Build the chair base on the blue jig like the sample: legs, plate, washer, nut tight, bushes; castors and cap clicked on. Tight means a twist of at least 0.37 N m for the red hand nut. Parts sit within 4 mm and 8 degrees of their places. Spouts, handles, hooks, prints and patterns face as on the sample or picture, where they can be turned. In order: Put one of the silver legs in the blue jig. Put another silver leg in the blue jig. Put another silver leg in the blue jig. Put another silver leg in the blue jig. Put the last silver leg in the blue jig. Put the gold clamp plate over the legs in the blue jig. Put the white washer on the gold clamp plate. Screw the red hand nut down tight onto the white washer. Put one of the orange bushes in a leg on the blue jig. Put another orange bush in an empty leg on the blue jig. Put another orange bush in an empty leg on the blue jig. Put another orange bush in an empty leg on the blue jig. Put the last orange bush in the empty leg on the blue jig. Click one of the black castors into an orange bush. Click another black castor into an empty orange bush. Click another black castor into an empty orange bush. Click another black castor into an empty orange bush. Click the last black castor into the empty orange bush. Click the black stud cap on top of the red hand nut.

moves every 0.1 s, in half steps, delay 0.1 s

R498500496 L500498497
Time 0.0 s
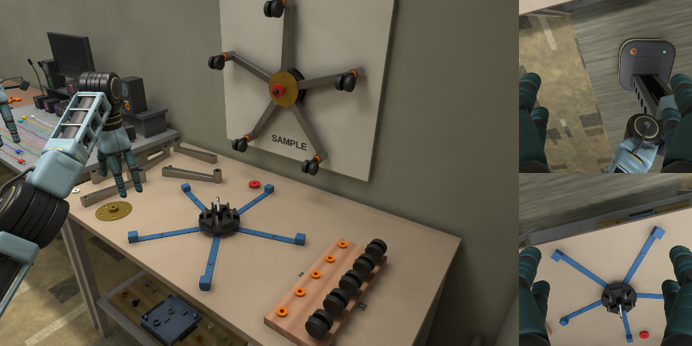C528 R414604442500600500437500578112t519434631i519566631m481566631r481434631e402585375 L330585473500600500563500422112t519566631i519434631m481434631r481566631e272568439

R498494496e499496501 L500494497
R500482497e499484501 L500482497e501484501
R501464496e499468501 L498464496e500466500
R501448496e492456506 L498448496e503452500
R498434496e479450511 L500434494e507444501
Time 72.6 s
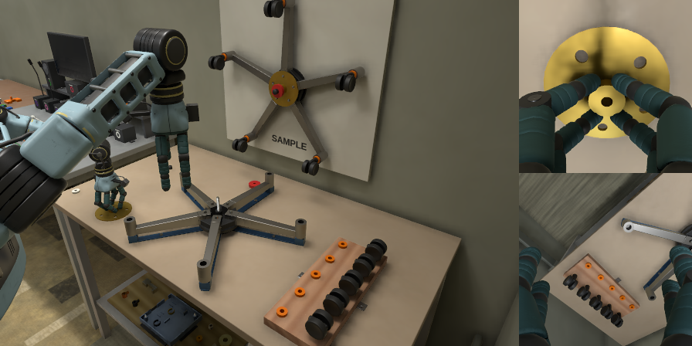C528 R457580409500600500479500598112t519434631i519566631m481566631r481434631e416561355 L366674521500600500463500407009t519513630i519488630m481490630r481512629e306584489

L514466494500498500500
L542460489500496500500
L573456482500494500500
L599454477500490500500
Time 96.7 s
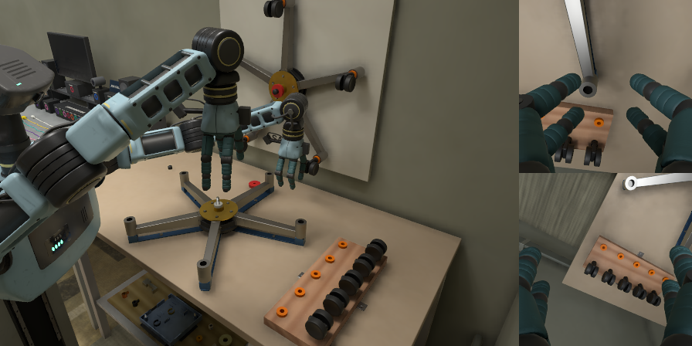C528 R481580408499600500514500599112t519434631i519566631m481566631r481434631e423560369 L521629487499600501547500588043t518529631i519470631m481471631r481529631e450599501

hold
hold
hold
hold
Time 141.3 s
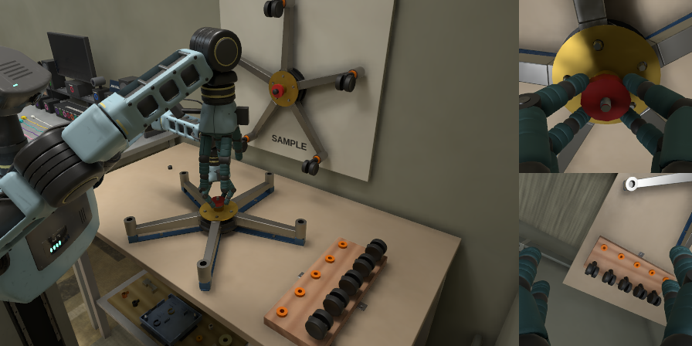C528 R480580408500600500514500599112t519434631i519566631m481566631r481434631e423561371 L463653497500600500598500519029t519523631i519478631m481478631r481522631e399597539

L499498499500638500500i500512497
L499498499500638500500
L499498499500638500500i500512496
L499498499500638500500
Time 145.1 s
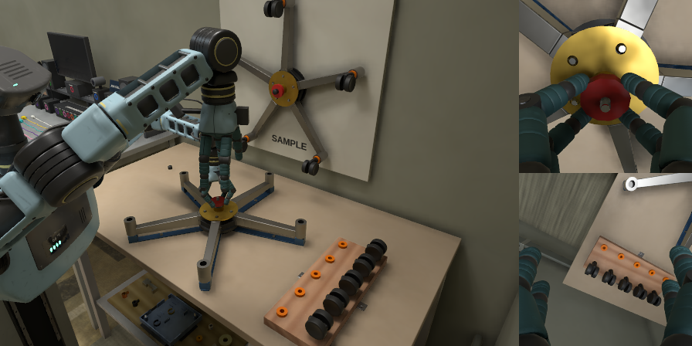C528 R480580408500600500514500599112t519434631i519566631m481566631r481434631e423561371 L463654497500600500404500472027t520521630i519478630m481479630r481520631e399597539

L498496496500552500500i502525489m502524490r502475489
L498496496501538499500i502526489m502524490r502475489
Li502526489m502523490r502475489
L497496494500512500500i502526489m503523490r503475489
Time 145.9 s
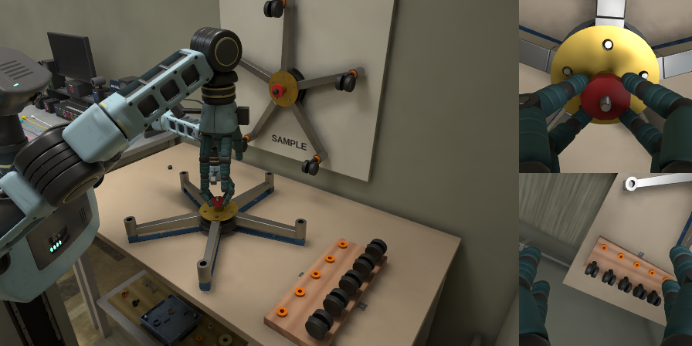C528 R480580408500600500514500599112t519434631i519566631m481566631r481434631e423561371 L463654498500600500400500498028t520521630i519477631m481480630r481520631e399597539

Li503527489m503522491r503475489
L497496494500506500500i503527488m503522490r503475489
L497496494500510500500i503527488m503522490r503475489
L497496494500520500500i503527488m503522490r503475489
L497496494500532500500i503527488m503522491r503475489
L497496494500540500500i503527488m503521491r503475489
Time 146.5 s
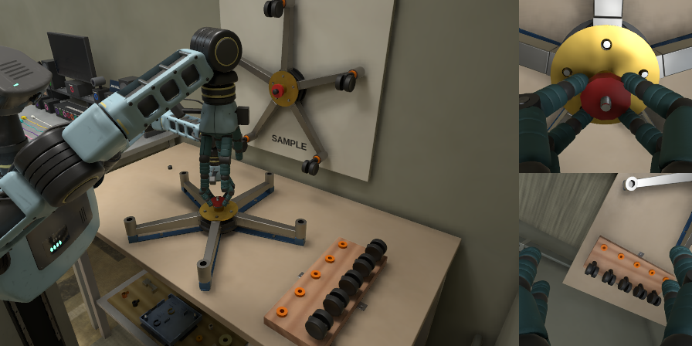C528 R480580408500600500514500599112t519434631i519566631m481566631r481434631e423561371 L463654498499600500400499506028t520521630i519477630m481481630r481520631e399597539

L497496494500540500500i503527488m503521491r503476489
L497496494501532499500i503527489m503521492r503475489
L496496496499522499500t497488496i503526489m504521491r503475489
Li504526489m504521491r504474489
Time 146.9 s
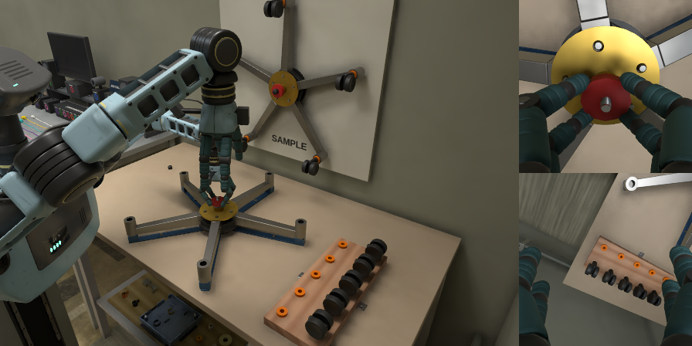C528 R480580408500600500514500599112t519434631i519566631m481566631r481434631e423561371 L463653497500600500403500523025t520520630i519478630m481481630r481521631e399597539

Li504526489m504521491r504474489
Li504526489m504521491r504474489
Li504526489m504521491r504474489
Li504526489m504521491r504474489
Li504526489m504521491r504474489
Lt499494498i502514495m502511496r502486495
Lt500500501i500501500m500501500r500501500
Lt500502500i500498500m500498500r500502500
Lt499503500i500498500m500497500r500502500
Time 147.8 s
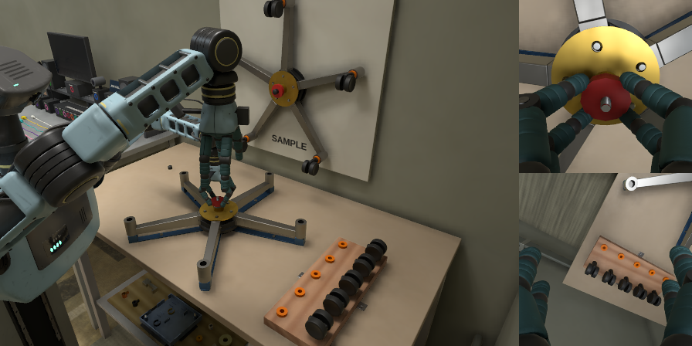C528 R480580408500600500514500599112t519434631i519566631m481566631r481434631e423561371 L463653498500600500403500524028t521521631i519477631m481480630r481522631e399597539

hold
hold
hold
hold
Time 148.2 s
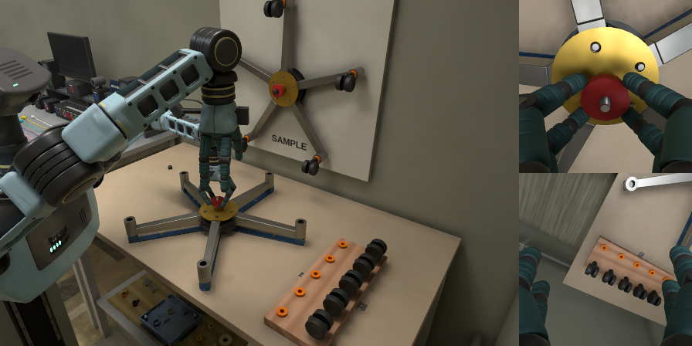C528 R480580408500600500514500599112t519434631i519566631m481566631r481434631e423561371 L463653497500600500404500526032t520523630i519475630m481477630r481524631e399597539

Lt500505500i500495500m500495500r500506500
L497494497t499506500i500494500m500493500r500508500
L497482497i500497500m500492500r500506500
L499466499m500496500r500502500
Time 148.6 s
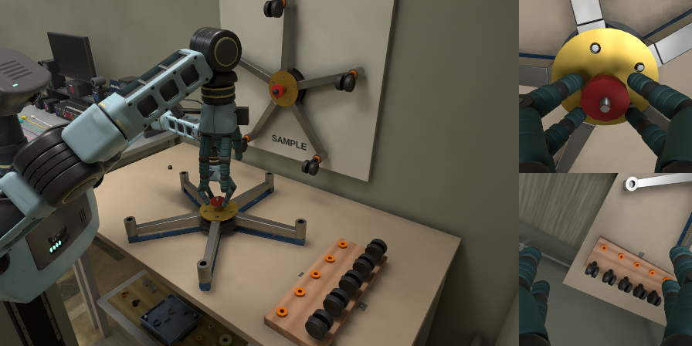C528 R480580407500600500514500599112t519434631i519566631m481566631r481434631e423561371 L463652497500600500404500526041t519528630i519471630m481471631r481530631e399597539

L499442499i500500501m500499500
L499422499t499495501i500505501m500505501r500494500
L499406499t499489500i500511500m500511500r500488500
L499404499t500490500m500511500
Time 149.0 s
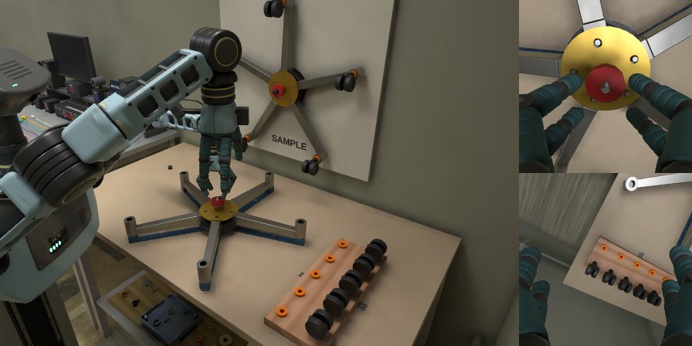C528 R480580408500600500514500599112t519434631i519566631m481566631r481434631e423561371 L463641497500600499404500526033t518524631i519475631m481474631r481525631e400597539

L499418499t500496499i500507498m500507498r500493498
L496440499t500487495i500522492m500521492r500479492
L496466499501500501500t500496499i500506498m500506498r500494498
Lt500488495i500518492m500519492r500481492
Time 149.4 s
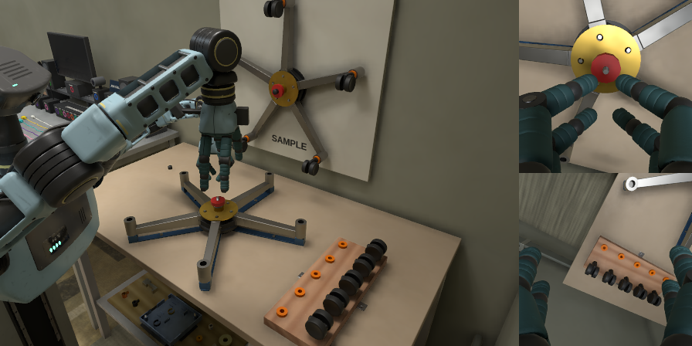C528 R480580408500600500514500599112t519434631i519566631m481566631r481434631e423561371 L463629497500600499404500526005t519512628i519491627m481490627r481509627e404600538

Lt500506503i500491504m500492504r500509504
hold
hold
Lm500495502
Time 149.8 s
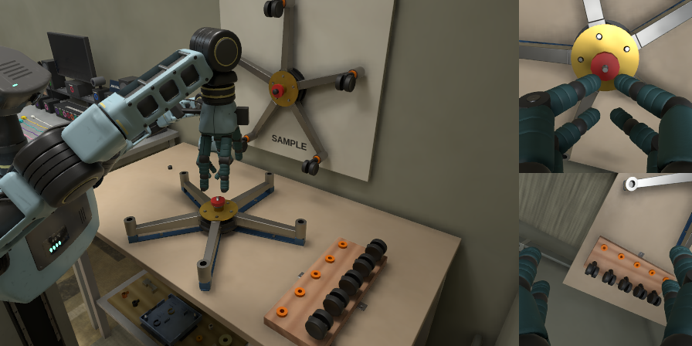C528 R480580408500600500514500599112t519434631i519566631m481566631r481434631e423561371 L463629497500600500404500526016t519517631i519485630m481484630r481516630e404600538

B501499500
B505496500
B513490500
B524482501
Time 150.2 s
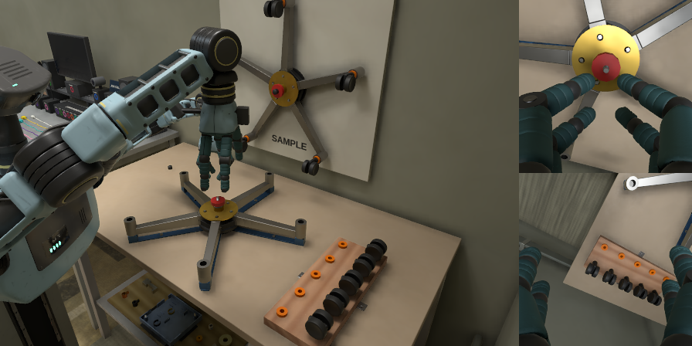C528 R480579407500600500514500599112t519434631i519566631m481566631r481434631e423561370 L464629496500600500404500526019t519518631i519483631m481482631r481518631e405600538

B533474501
B541468501
B547464501
B551461501
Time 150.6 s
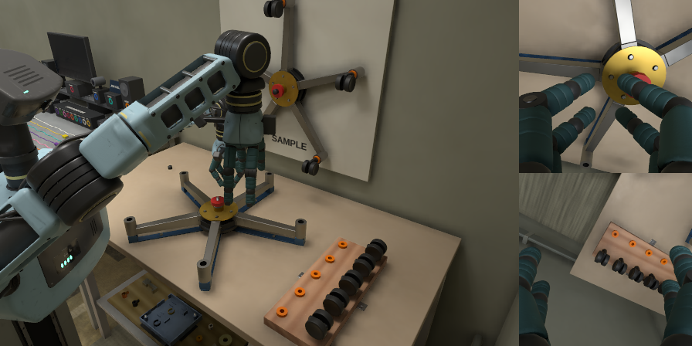C528 R496580391500600500514500599112t519434631i519566631m481566631r481434631e439561354 L479629480500600500403500526019t519518631i519483631m481482631r481518631e421601521

B553459501
L497498500 B553460501
B551462501
B546465501
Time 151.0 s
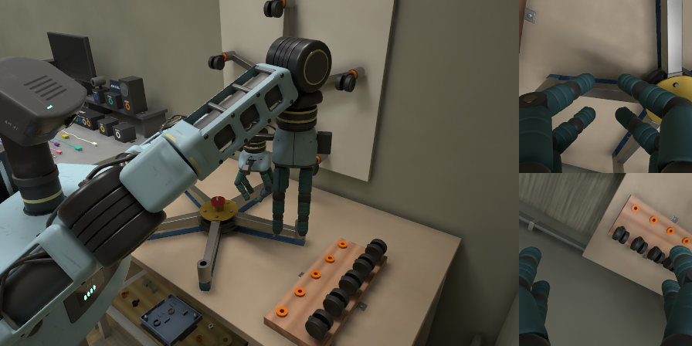C528 R516580371500600500514500599112t519434631i519566631m481566631r481434631e459561335 L499629461500600500403500526019t519518631i519483631m481482631r481518631e440600502

B540469501
B533475501
B524481501
B514489500
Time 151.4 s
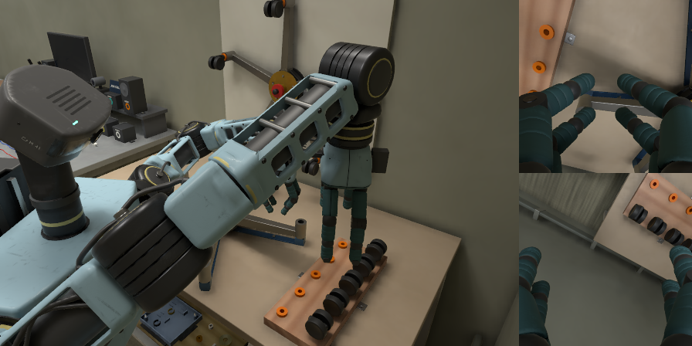C528 R529580359500600500513500599112t519434631i519566631m481566631r481434631e472561322 L512629448500600500403500525019t519518631i519483631m481482631r481518631e452600489

hold
hold
hold
hold
